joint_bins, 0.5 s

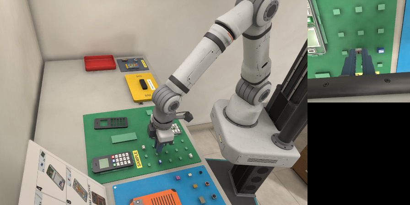R joints -33 24 113 0 43 16, 462 259 34, 0 0 -100, -30 96 0, 11. Torso joints 436. Camera 533 767 645, -5 -78 -62, -100 -1 9

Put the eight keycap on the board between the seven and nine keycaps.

151 98 177 128 109 105 22 128
